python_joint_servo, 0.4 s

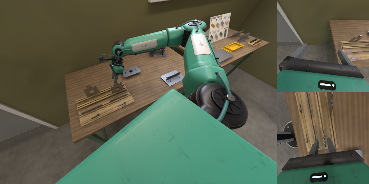R joints 97 56 -105 111 -81 61 -27, 557 -213 164, 7 33 -94, 98 -20 0, 30. L joints 21 50 6 129 -119 86 7, 555 356 299, 73 -28 -63, -40 -92 -5, 110. Torso joints 712. Base. Head -41 54. Camera 110 -47 626, 45 -39 -81, -65 -76 0
right.servo_j([1.689, 0.969, -1.835, 1.934, -1.417, 1.071, -0.463])
right.gripper.move(0.030)
left.servo_j([0.363, 0.869, 0.112, 2.248, -2.082, 1.499, 0.128])
left.gripper.move(0.110)
torso.move(0.712)
base.move(0.000, 0.000, 0.000)
head.move(-0.709, 0.938)

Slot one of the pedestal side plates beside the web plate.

right.servo_j([1.613, 0.955, -1.855, 1.910, -1.477, 1.006, -0.471])
